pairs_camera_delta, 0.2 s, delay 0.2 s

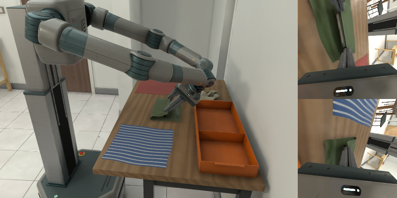R 94 57 1179, -65 59 48, -73 -66 -18, 2. L 123 -11 1312, -66 63 41, -74 -65 -17, 2. Base. Camera 625, -1 -89 -45

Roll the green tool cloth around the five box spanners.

R: position x=+10 y=+0 z=-1 rotation rx=-0.1 ry=+0.2 rz=-0.4 grip=+12 | L: position x=+9 y=+0 z=-2 rotation rx=+0.5 ry=+0.5 rz=+0.2 grip=+12 | base forward=+0 left=+0 turn_left=+0.0
